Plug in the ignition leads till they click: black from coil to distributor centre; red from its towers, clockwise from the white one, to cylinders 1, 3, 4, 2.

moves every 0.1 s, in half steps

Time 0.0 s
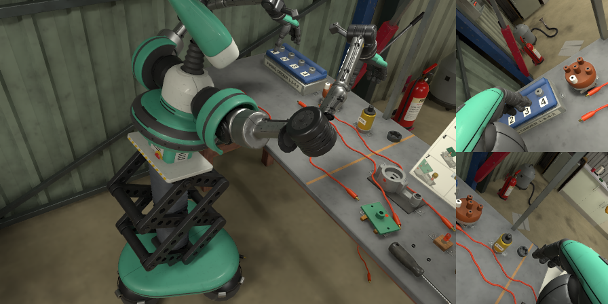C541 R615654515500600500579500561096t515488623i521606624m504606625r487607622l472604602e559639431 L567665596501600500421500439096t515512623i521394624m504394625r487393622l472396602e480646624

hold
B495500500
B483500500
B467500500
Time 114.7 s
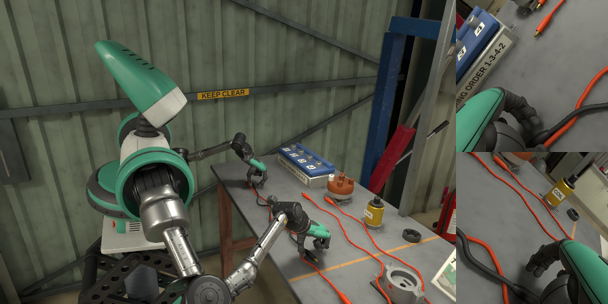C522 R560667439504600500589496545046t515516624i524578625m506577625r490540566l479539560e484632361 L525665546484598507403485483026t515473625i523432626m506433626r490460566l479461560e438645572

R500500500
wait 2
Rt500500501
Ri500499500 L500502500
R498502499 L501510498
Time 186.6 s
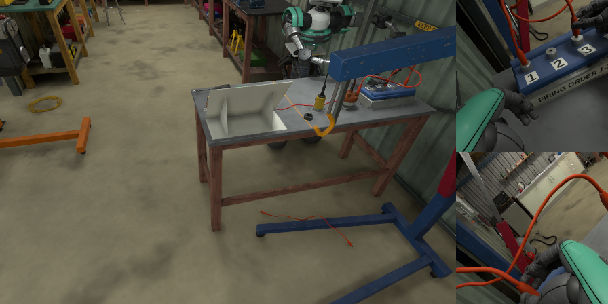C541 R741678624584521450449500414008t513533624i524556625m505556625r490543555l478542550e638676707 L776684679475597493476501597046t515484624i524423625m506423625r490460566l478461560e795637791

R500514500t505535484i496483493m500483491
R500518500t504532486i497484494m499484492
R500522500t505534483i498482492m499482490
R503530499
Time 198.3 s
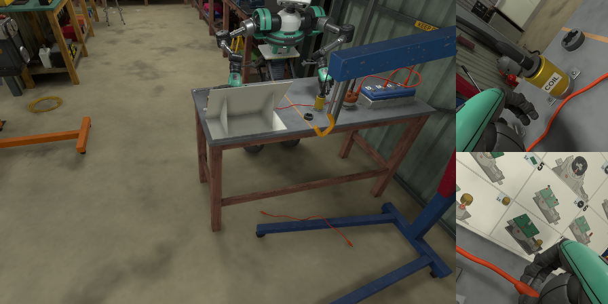C541 R516694600493600494504494400010t515530625i524555625m506555625r490541557l479541552e498650709 L652696623521597492489511599046t515484624i524423625m506423625r490460566l478461560e699638712

R438404514r500501499l500501499
R426416519
R428432519
R436450518m500487494r500502499
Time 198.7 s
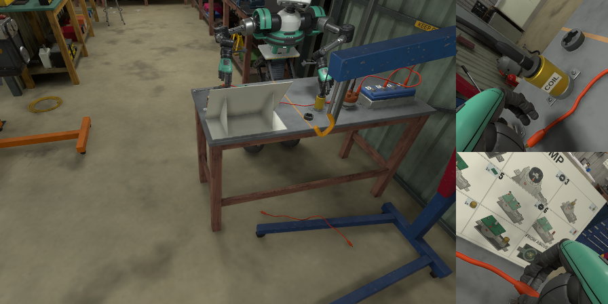C541 R502676603494600494504494400010t515530625i524555625m506555625r490541557l478541551e495644713 L651696623521597492489511599046t515484624i524423625m506423625r490460566l478461560e699638712

R449464514
R461474510
R479484505
R493494502
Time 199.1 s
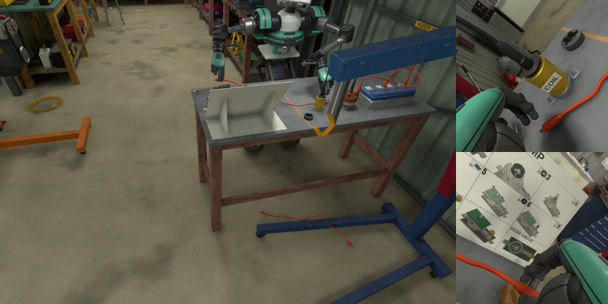C541 R493670606494600494504494400010t515530625i525555625m508555626r490543556l478542551e494642715 L651696623521597492489511599046t515484624i524423625m506423625r490460566l478461560e699638712

hold
hold
hold
L502512477503504510500t500495500i500505500m500505500
L503528455504506518500
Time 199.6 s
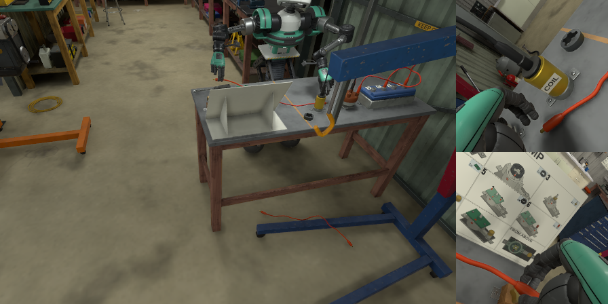C541 R493670606494600494504494400010t515530625i525555625m508555626r490543556l478542551e494642715 L651697621519598492490510599044t515483624i524424625m506424625r490460566l478461560e698639711

R500500500t504526491 L505542455505504523500t500495500i500505500m500505500
L506544470504504520500t500496500i500504500m500504500
L503542486503504516500i500502500m500502500
L501534498500504511500t501486497i499507499m500507498r500500498l501500498e503516503
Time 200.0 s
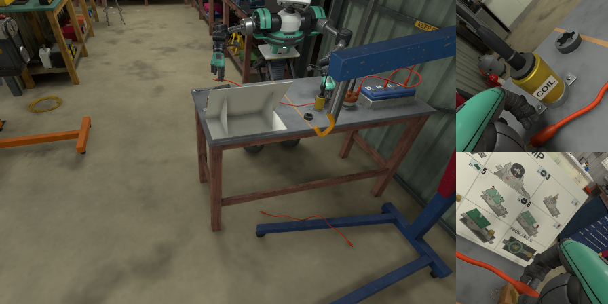C541 R493670606494600494504494400010t516530625i525555625m508555626r490543556l478542551e494642715 L652706614505600496492505600032t515477624i524430625m506430625r490460566l478461560e696646711

L494520513498502499500t500497500i500502500m500502500r500501500l501500500e506502502
L485506524496498488500t499502500i501500500m500499500r500500501
L479500531493498477500t499506501i501498500m500497501r500500501l500500501
L480498527493498470500i500499500
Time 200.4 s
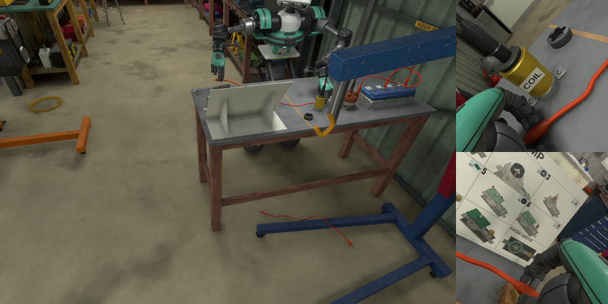C541 R493670606494600494504494400010t516530625i525555625m508555626r490543556l478542551e494642715 L649709618512599493492508599028t515474624i524431625m506431625r490460566l479461560e696645711

L488500517496498480500
hold
L500500500501500498500
hold
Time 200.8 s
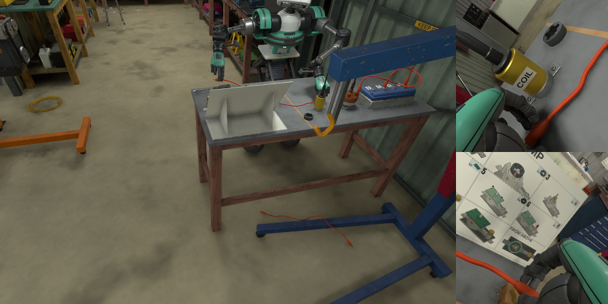C541 R493670606494600494504494400010t516530625i525555625m508555626r490543556l478542551e494642715 L648708620521597491492511599029t515475624i524431625m506430625r490460566l479461560e694644710

hold
L492500493500482500500t500498500i500502500m500503500
L484500486498468499500t500496500i500504500m500505500
Rt504526491m497486493 L485502488498474499500i500504500m500505500
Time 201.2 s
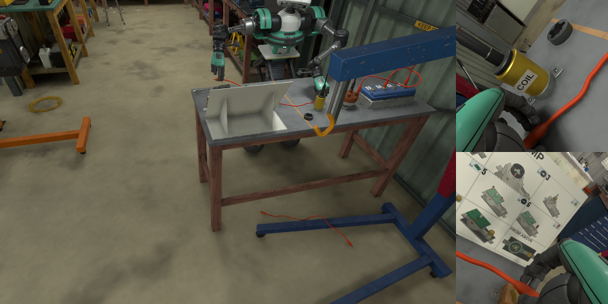C541 R493670606494600494504494400010t516530625i525555625m508555626r490543556l478542551e494642715 L647708619522597494481511598026t514474624i524433625m506433625r490460566l479461560e689645708

L494506494t501496500i500504500m500505500
Lt501497500i500504500m500505500
Rt504527490m501489494 Lt502496500i500505500m500505500
Lt501496500i500505500m500505500
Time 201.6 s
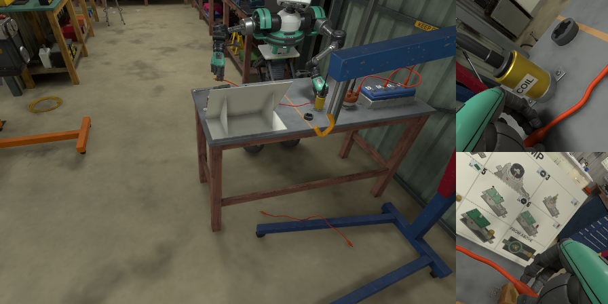C541 R493670606494600494504494400010t517529625i524555625m504553625r490543556l478542551e494642715 L646709618522597494476511597017t514471624i524438625m506439625r490460566l479461560e686646707

Lt501496500i500505500m500505500
Lt501495500i500505500m500503500
Rt502527490i496487495 Lt502500500i500505500m500499500
L502506501t502494498i499502499m500503498
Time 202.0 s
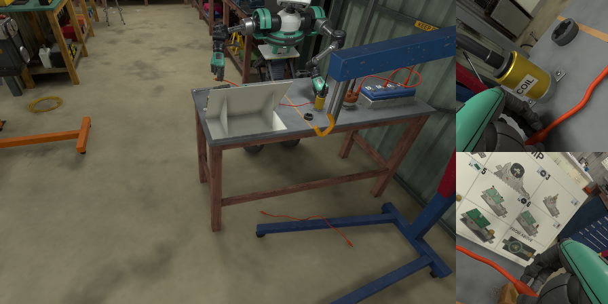C541 R493670606494600494504494400010t517530625i524556626m505553625r490543556l478542551e494642715 L646708618522597494476511597012t514470625i524443626m506442626r490460566l479461560e686646707

Lt503485495i498505497m500508496r500500498l500500498
Lt503476492i498509496m499511495r500500497
Rt501527490m501490495 Lt504476492i498511496m499511495r500500497l501500497
R500498500499500497500 L502502501499500502500r500500497
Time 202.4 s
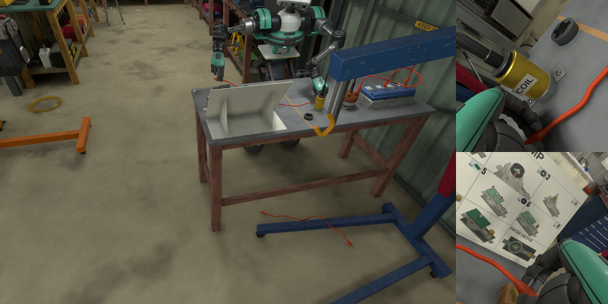C541 R493670606494600494504494400010t517530625i522556626m505553625r490543556l478542551e494642715 L646709618523597494476511597009t514467624i523443625m506443625r490460563l479461557e686646707

R498488499501500485500 L504496501497500514500m500511495r500500497l501499497
R496480501502500471500t500527490m499491495 L506486502495502528500r500500497e545496516
R496472501501500460500 L504476499490502541500t503481493i498510496m500510496r500500497l500500498e560496523
R497468501501500454500e510500482 L502468501488500547500t502484495i499508497m499508497r500499497l500500498
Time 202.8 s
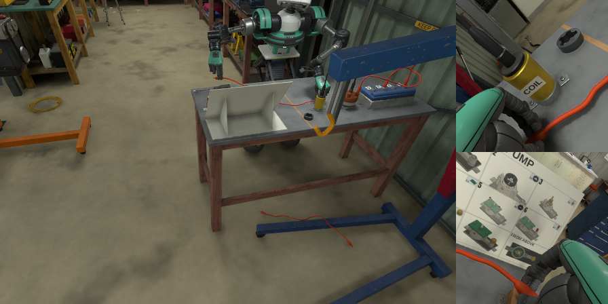C541 R493667606512599494503494400010t517530625i522556626m507554625r490543556l478542551e495642713 L646706618505599490475511596009t514467624i523443625m507443625r490460560l479460554e694645710

R502466501503500448500e516498474 L499466502487500550500t502483494m499508496l500500498
R504464499504500446500 L496462501488500553500t502481493i498510496m499510495r500499498l500499498
R511458500502500446500 L491456497487500555500t501484495i498508497m499508496
R515456505501500448500t499526490 L488456498489500551500t502482494i498509497m499509496r499499499l500499499
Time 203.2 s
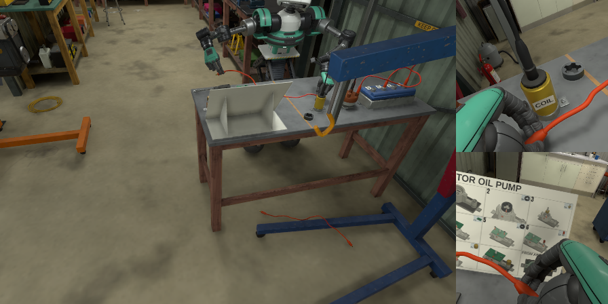C541 R496659606549587496501495400010t516530625i522556626m507554625r490543556l478542551e498642707 L643698618468593482471509595009t514467624i523443625m506443625r490459557l479459552e706649717

R522456522502500463500 L490456509491500533500t501484495i499508497m499508497r499499499l500499499
R531458545501500479500 L495460526
R549458566499500485500 L499462538498494506500r500499499
R570458578498498482500i499487494m498489494 L504460544497490509500e531490526
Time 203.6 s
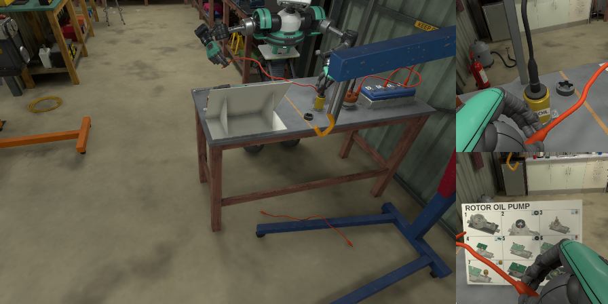C541 R503649614566575495499494400010t515530625i522556626m507554626r490543556l478542551e492640717 L641689622454586477468508594009t514468624i524443625m506444626r490458556l478458551e712649721

R592462577499498478500e462406616 L509458548495486513500e538492532
R604470572500498477500 L516458552494482517500r500499500e539496539
R609478565500500477500e491446580 L523458555495480520500t501483494m500508496
R610480555499500478500e495476564 L529452557493480519500t502480493i498509496m500509495
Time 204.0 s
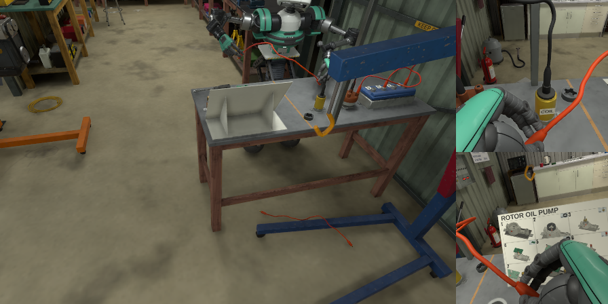C541 R524641628576564495499493400010t514530625i524555625m506555626r490543556l478542551e487623738 L645679632448579467456508589009t514468624i524443625m506444626r490457556l478458551e720648730

R614486548499500478500e495500545 L535454557493480519500t502478492i498510496m500510495
R616486543499500478500e496508528 L540452554492480518500t502477491i498511495m500511494
R621490536498500480500e497514509 L548456551492480518500
R624494528500500481500t503526491i497489496m500488494 L556460545492480518500
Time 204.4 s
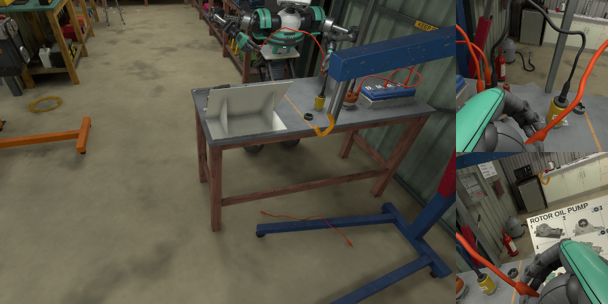C541 R549638637585552494497492400010t514530625i524554625m506555626r490543556l478542551e486624745 L653669643444569455442506581009t514467624i524444625m507444625r490457556l478458551e729648742

R626496521500500481500 L563460537490480516500
R624502516500500483500 L565466531490482516500
R609502510499500485500 L562472524493484514500
R594504505500502487500 L556478515494486511500t502481493i497508497m498510495
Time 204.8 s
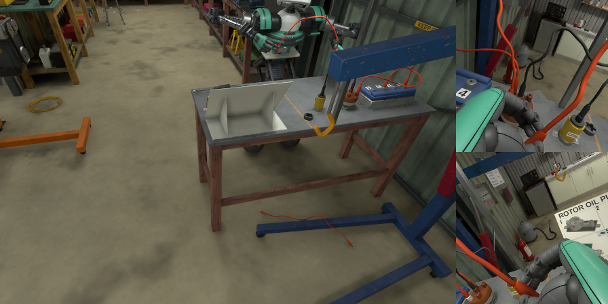C541 R575638640591542494496492400010t514530625i524555625m507555626r490543556l478542551e487624739 L666662650443559443431503572009t514467624i525444625m508443625r490457556l478458551e735646756

R584504502500502487500e508504452 L550482509493488508500t502484495i498506498m498508496
R572504500501500490500e508512452 L541488504493492508500
R558504499501500492500e509522455 L535490502495494507500
R551504499500500494500e508558454 L534492501496494505500
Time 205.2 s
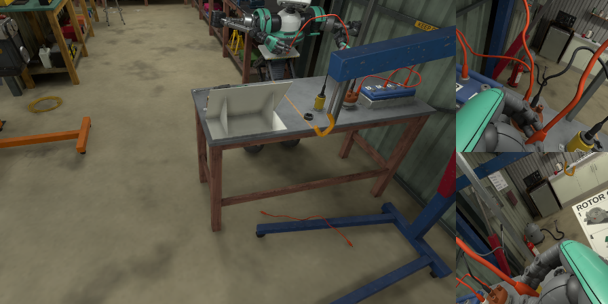C541 R591639640593535493496493400010t514530625i524555625m507555626r490543556l478542551e489626728 L676658651444553436426502567009t514468624i524443625m506444625r490457556l478458551e737645764

R547504497500502494500t504526490i497488495e511624449 L532494500496492505500
R552506491501504492500e532660439 L537494498494492506500
R579508485500502489500e565662423 L553490493491490507500
R608514483498502489500e598646413 L570494488490486509500
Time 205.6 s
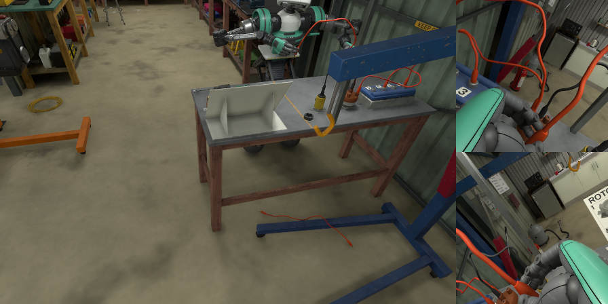C541 R604640638595529493494494400010t515530625i523555626m507555626r490543556l478542551e496656715 L684657650446547431422501562009t514468624i524443625m506444625r490457556l478458551e738644769

R624520478500502487500e616624417 L579498481490484509500
R624524471500504487500e624598431 L579502475488486511500
R619530468500504487500 L574506469488486509500
R617532462502504488500 L570510463488486509500
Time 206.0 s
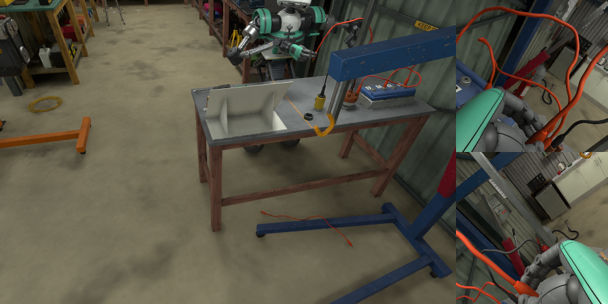C541 R630645632597521491492495400010t515530625i523555626m507555626r490543556l478542551e521678700 L701657644450538422416500554009t514468624i524443625m506444625r490457556l478458551e738644772

R613538457502504488500 L565514459487486508500
R610542452501504490500 L562520456487488506500t502482494i498509497m500509496
R606548446501504490500 L559524453488488504500t502479492i498510496m499510495e494516468
R600554439503504492500 L553528451488488504500t502477492i498511496m499511495e492522463
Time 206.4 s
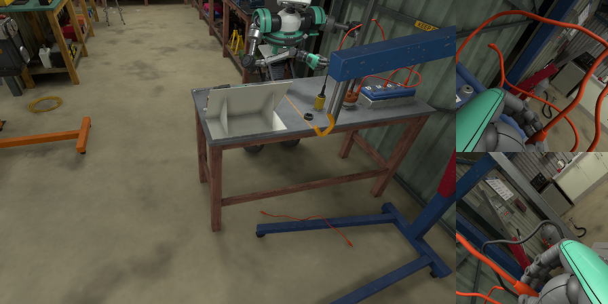C541 R654653622599513489490497401010t515530625i523555626m507555626r490543556l478542551e546686695 L715661634456528415411500546009t514468624i524443625m506444625r490457556l478458551e737648768

R593560435503504492500e599498490 L544530452488490504500e487534464
R584564434503506492500e592488490 L536532457490492503500e484546467
R572564438502506494500t504526491m498487493 L529530466493494502500m499511494e483548471
R559562446501504496500 L523532472e483544475
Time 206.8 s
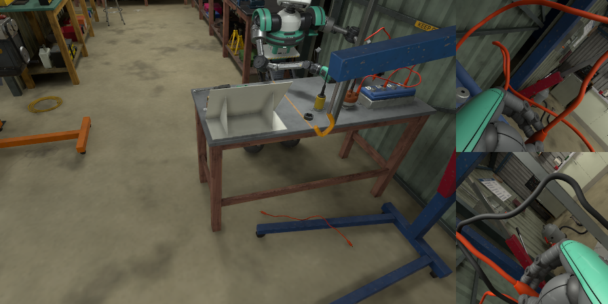C541 R673666608599508487487500401010t515530625i523555626m507555626r490543556l478542551e566683693 L723667625460521411409501541009t513467624i524444625m506443625r490457556l478458551e734656761

R544554458 L515528476497498501500t502481493i497509496m500510495e484538480
R531542471 L510522482t502485495i498507497m500508496e484530484
R514524484 L505514493500498500500e490518492
R502508494500502500500 Lt502484495
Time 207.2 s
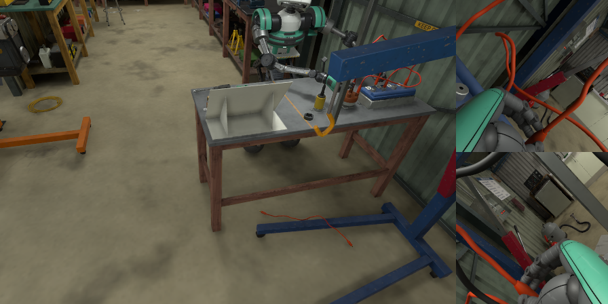C541 R680674602599507487486500401010t516530625i523555626m507554625r490543556l478542551e576679692 L726672621461520410408500540009t513468624i524443625m506444625r490457556l478458551e731662758

L499498502
hold
hold
hold
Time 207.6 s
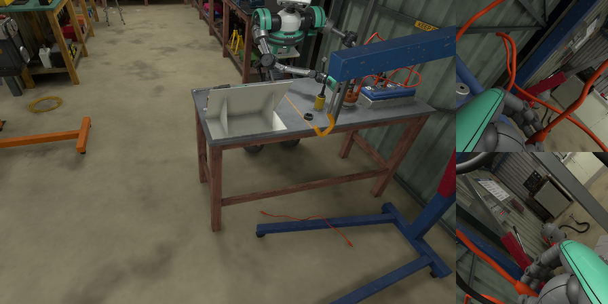C541 R680675602599507486486500401010t516530625i523555626m507554625r490543556l478542551e576680692 L726672621461520410408501540009t513468624i524443625m505444625r490457556l478458551e731663758

hold
R497500501
R493504495 L503506503
R489508488 L507512505
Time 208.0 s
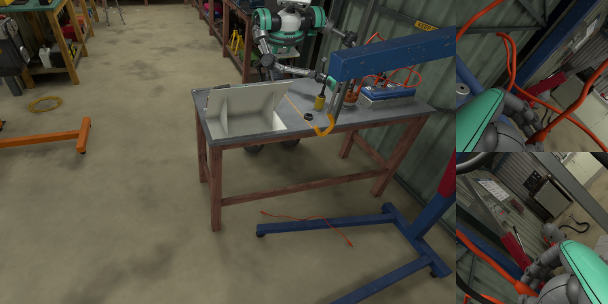C541 R679675601599507486486500401010t516530625i523555626m507554625r490543556l478542551e576680692 L726673621461520410408501540009t513468624i524443625m505444625r490457556l478458551e731663758

R491510490 L506514502e494518504
R495508496 L502510501e493520502
R500510500 L497510501e493518502
R500508500 L497506501e494514500
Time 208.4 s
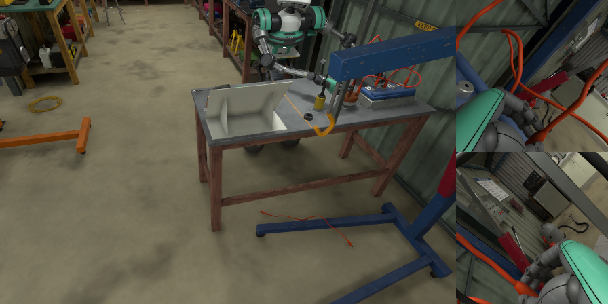C541 R678677600599507486486500401010t516530625i523555626m507554625r490543556l478542551e576679691 L727675621461520410408501540009t513468624i524443625m505444625r490457556l478458551e730666758

R499508502 L500508500e494514500
R500508500 L500510500e494512500
R500506500 Lt501483494i498508497e496508501
Lt501480493i498509497m500509496
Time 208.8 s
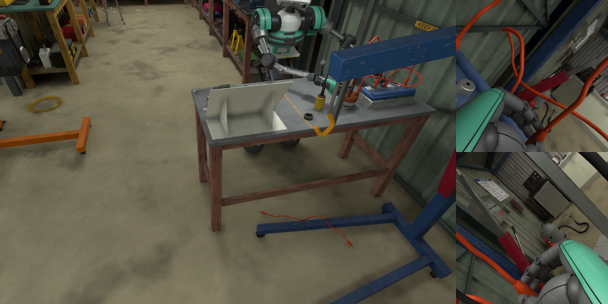C541 R678678600599507486486500401010t516530625i523555626m507554625r490543556l478542551e576679692 L727676622461520410408501540009t514468624i524443625m506444625r490457556l478458551e729668758

Lt501478492i498510496m500510495
Lt501477492i497511496m500511495
hold
R502508501
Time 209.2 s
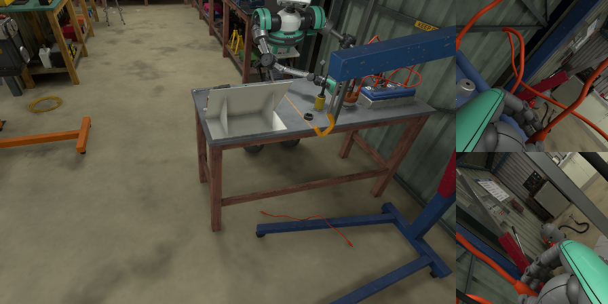C541 R678678600599507486486500401010t516530625i523555626m507554625r490543556l478542551e576679692 L727676622461520410408501540009t514467624i523443625m507443625r490457556l478458551e729668758

R502510501
R502512501t502526490i498488495
hold
hold
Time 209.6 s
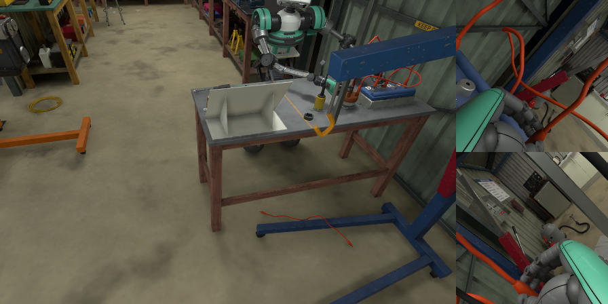C541 R678678601599507486486499401010t516530625i525555626m507554626r490543556l478542551e576680692 L727676622461520410408501540009t514467624i523443625m507443625r490457556l478458551e729668758

hold
R500496500 L501496498
R498484499 L500484500
R501482498 L499484502t500481493i499510496m499510495
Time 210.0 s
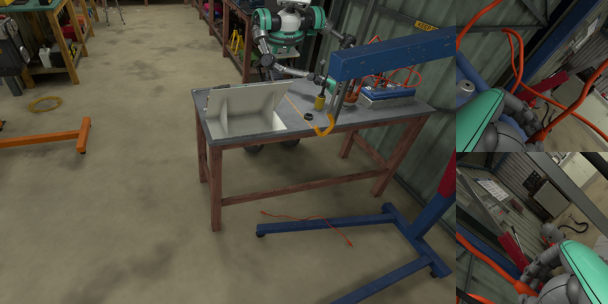C541 R678677600599508486486500401010t516530625i525555626m507554626r490543556l478542551e575680692 L727675622461520410408500540009t513467624i523443625m507443626r490457556l478458551e730667759

R502488501 Lt500485495i499508497m499508496
R502498501 L498498506
R503500499498500499500 L501500504498500499500
R503504499 L501504503t501484495i499507498e495516502
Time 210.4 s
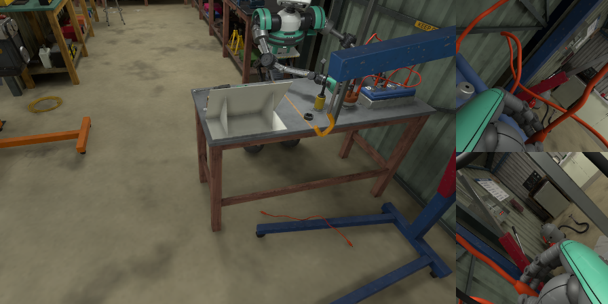C541 R679676600599507486486500401010t516530625i525555626m507554626r490543556l478542551e576679692 L727674622461520410408501540009t513467624i523443625m507443626r490457556l478458551e730667759

R500508500 L500508500e491520501
R500510500 L498510499
R500506500 L500508500
R499510502 L499510502
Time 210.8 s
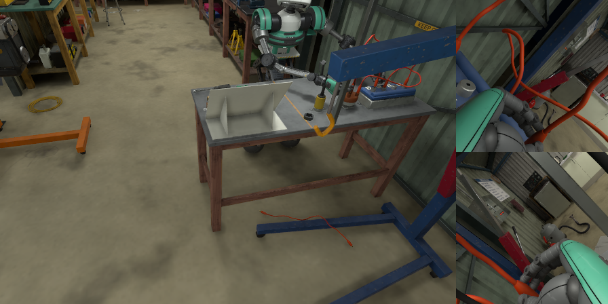C541 R679678600599507486486499401010t516530625i525555626m507554626r490543556l478542551e577679692 L727676622461520410408501540009t513467624i524444625m507443626r490457556l478458551e729670759

R500508500 L499508502
R500506500 L500508500t502482493i498508496m499510495
Lt503479492i498509496
Lt503477491i498510496m499512494
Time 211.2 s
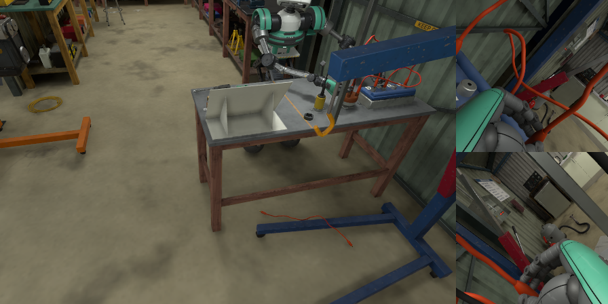C541 R679679600599507486486499401010t516530625i525555626m507555626r490543556l478542551e577680692 L727676623461519410408501540009t514467624i524443625m507443626r490457556l478458551e728671759

L498508499
Lt502478492
hold
Lt501482494i498509497m498510495
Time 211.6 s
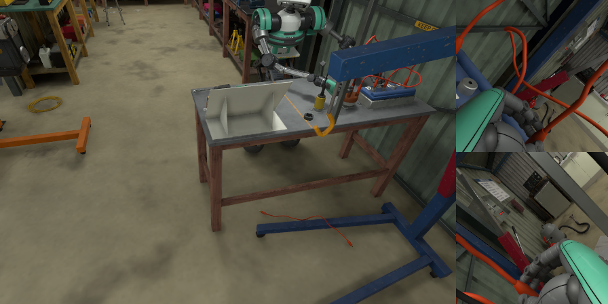C541 R679679600599507486486499401010t516530625i525555626m507554626r490543556l478542551e577680692 L727677622461520410408501540009t514467624i524443625m507443625r490457556l478458551e728671759

hold
hold
L498504499t501485495i499507497m500508496
L498506499m500508496
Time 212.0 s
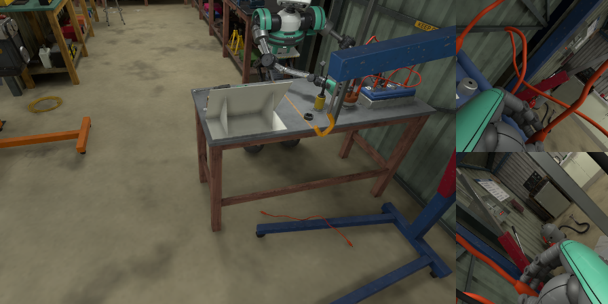C541 R679679600599507486486499401010t516530625i525555626m507554626r490543556l478542551e577680692 L727677623461520410408501540009t514467624i524443625m506443625r490457556l478458551e728671759

L498506499t501483494i498508497m499509495
Lt501485495i498507498m499508496
hold
Lt502483494i498508497m500509496
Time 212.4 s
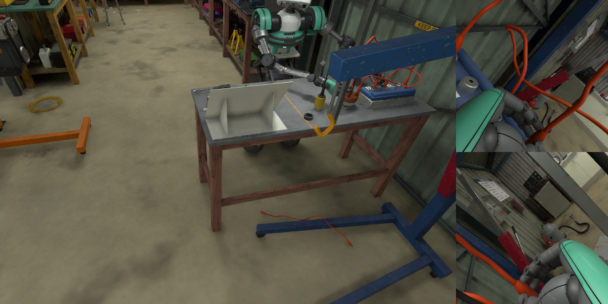C541 R679679600599507486486499401010t516530625i525555626m507554626r490543556l478542551e577680692 L727677622461520410408501540009t513467624i524443625m506443625r490457556l478458551e728671759

Rt503532487i496485493m498484491 Lt503476491i498512495m499513494
R500504500t504536483i495483492m497482489 L500504500t504467485i497517493m499517491
R500510500t505537483m499482490 L501508498t504468485i497516493
R500516500m501483490 L499514497
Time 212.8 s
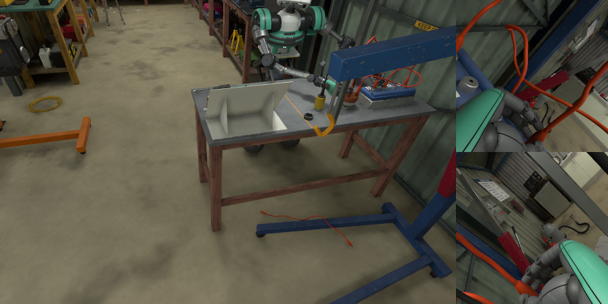C541 R679680600599507486486499401009t515531624i521555625m506554626r490543556l478542551e577680692 L727678622461519410408501540007t513466624i525444625m502444625r490457556l478458551e728672759

R500518500i498481491 L498520499t505466484i495517493m502517491
R502524501 L498524499t504466484m503518490
R503530499 L499530496i496518492
R503532497t503536483i493484493m498482489 L501530496t502467484e488522498
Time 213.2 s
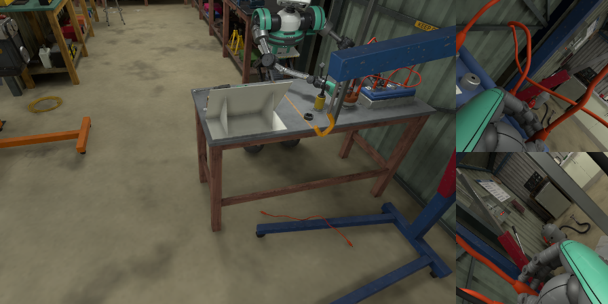C541 R679682601599506486486499401008t517531625i528554625m507554626r490543556l478542551e578680693 L727680622461519410408502540007t516466624i524443626m507444625r490457556l478458551e726674759

R501530496 L501532496e487522500
L501532496t503466483m498518490e491516501
hold
Rt503536483i495482491
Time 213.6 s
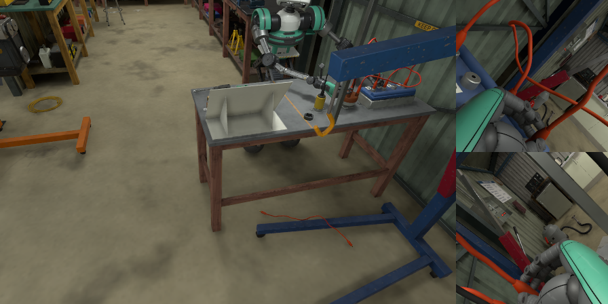C541 R679682601599505486486498401009t517532624i525556626m506555626r490543556l478542551e579680693 L727680623461518409408502540007t517465624i526443626m507444625r490457556l478458551e725676759

hold
R502526494t502524491i498487495m499488494 L501524496t501477491i496512495m499512494
R502506494t500506499i504496500m500497499 L501504496t500494499i499503499m500503499
R502492494t500499500i504501501m500501500 L501490496t500501500i500499500m500499500
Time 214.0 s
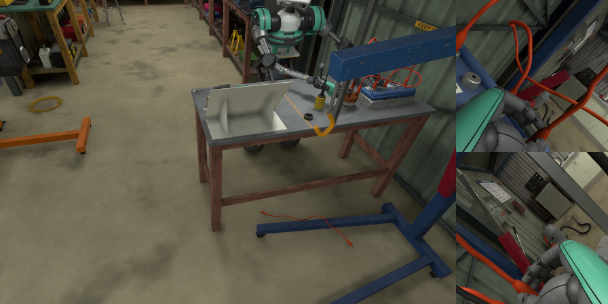C541 R679682601599506486486498401010t517530625i523556626m507555626r490543556l478542551e578680693 L727680623462519410408502539008t518466624i527443626m507443626r490457556l478458551e726675759

R501488496i501502500m500502500 L501488496t500501500i500499500m499499500
R493484502t500500499i500503500m500503500 L501488504t500501500i500498500m500498500
R471474515t501500499i500504500m500503500 L499484527t501501499i500497500m500497500
R451460532t501496500i500508500m500509500r500499502l500499501 L499482551498502499500t500505500i500492500m500493500r500501502l500501501
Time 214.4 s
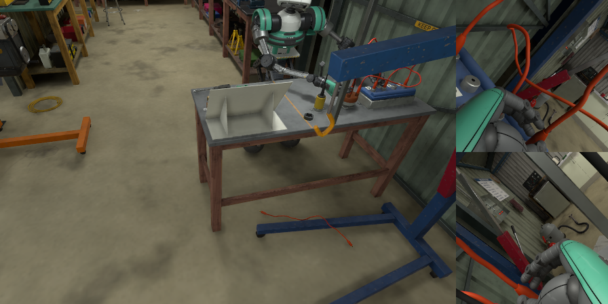C541 R677679601599507486486499401015t517528624i524559626m507558626r490543556l478542551e574682693 L727678624461520410408501540013t517469624i527440626m507441626r490457556l478458551e727673761

R444444552t499491500i500512500m500513500r500497503l500499504 L497476569495502496500t499511500i499488500m500488500r500500504l500501503
R447430568t499488500i500515499m500516499r500498506l500499503e430534520 L496470579493504495500t498515501i498485500m500485500r500501504l500501503e511492578
R451422580t499491500i500512500m500512500r500499504l501499505e435528522 L493466587493504495500t499510500i498489500m500488500r500503504l501501505e504498586
R455422588t499496500i500507500m500507500l501499504e445524523 L490462590492504497500t499505500r500502504l500500503e496500590
